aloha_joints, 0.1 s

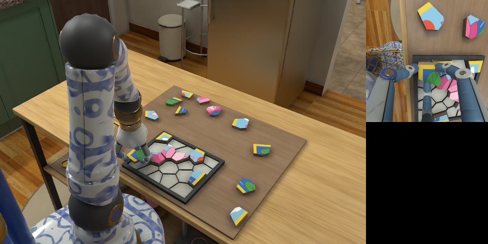R joints -6 8 24 141 -1 21 59, 328 158 56, 14 15 -98, 88 -47 5, 39, tips 0 -27 146, 24 13 146, -24 15 146. Torso joints 505. Base. Camera -217 -460 828, 62 48 -62, 61 -80 -2
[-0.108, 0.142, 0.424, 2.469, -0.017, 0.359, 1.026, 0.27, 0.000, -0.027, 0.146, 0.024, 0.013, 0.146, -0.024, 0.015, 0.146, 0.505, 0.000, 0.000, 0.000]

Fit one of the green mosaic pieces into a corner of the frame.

[-0.120, 0.166, 0.405, 2.482, -0.019, 0.331, 1.033, 0.17, 0.000, -0.019, 0.143, 0.013, 0.006, 0.141, -0.015, 0.010, 0.142, 0.505, 0.000, 0.000, 0.000]
